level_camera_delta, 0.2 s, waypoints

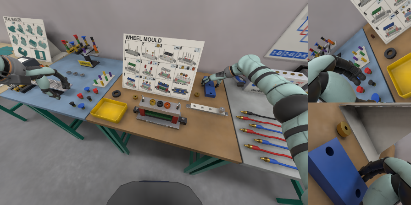R 352 433 503, 6 97 25, -97 0 25, 67, tips 13 -1 105, 20 79 106, 5 79 105. L -325 250 261, 0 100 0, -1 0 -100, 37, tips 13 -15 105, 20 -64 105, 6 -64 105. Base. Head 1 39. Camera 1302, 0 77 64, 100 0 0

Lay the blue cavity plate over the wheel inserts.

R500502500500500501500t500500500i500500500m500500500 L499500500500500500501t500500500i501500500m500500501 B500500500 E501500
